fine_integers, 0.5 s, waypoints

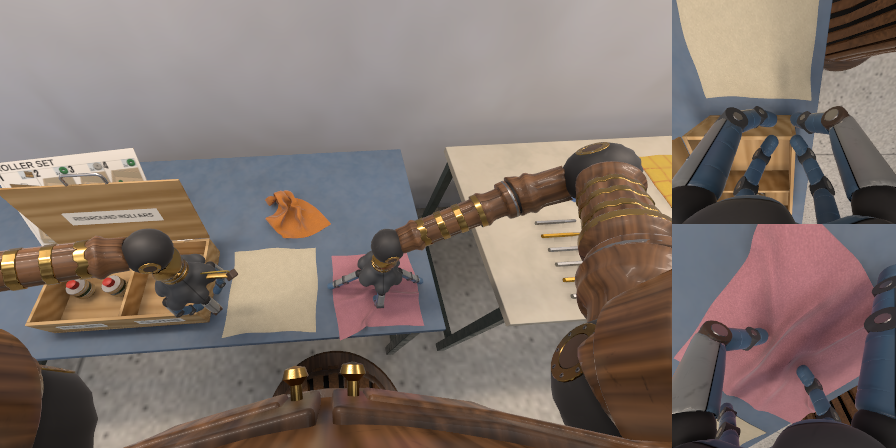R 412 -150 17, 1 0 -100, -100 1 -1, 66, tips 0 -44 178, 143 0 160, 0 42 177, -141 0 162. L 359 321 158, 0 -1 -100, -71 -71 1, 33, tips 0 27 179, 27 0 179, 0 -26 178, -27 0 179. Base. Camera 102 -3 923, 52 -4 -86, -7 -100 0
41211,-15004,1678,-22057,22305,-157,6605,0,-4393,17762,14332,-8,16008,5,4171,17662,-14124,6,16175,35896,32090,15820,28953,-11997,30,3312,0,2660,17877,2697,-32,17883,-32,-2612,17840,-2693,38,17917,0,0,0

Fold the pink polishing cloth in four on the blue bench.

41185,-15117,1221,-22097,22327,-96,4539,0,-3448,17516,13504,-8,16613,0,2829,17318,-13326,6,16809,35910,32089,15795,28965,-12002,20,3349,0,2648,17874,2685,-38,17874,-34,-2692,17779,-2681,38,17920,13,21,0
